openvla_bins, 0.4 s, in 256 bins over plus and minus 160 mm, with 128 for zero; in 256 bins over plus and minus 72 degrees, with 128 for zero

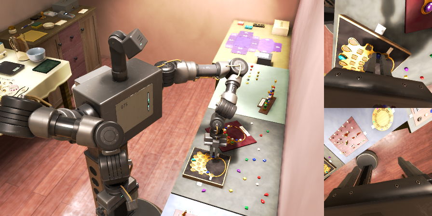R -126 314 919, 0 80 60, -66 45 -61, 110. L 270 246 1610, -2 88 48, 99 7 -8, 12. Camera 1206, 0 -80 -60

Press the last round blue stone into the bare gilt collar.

128 128 128 128 128 128 255 128 134 132 128 128 128 1
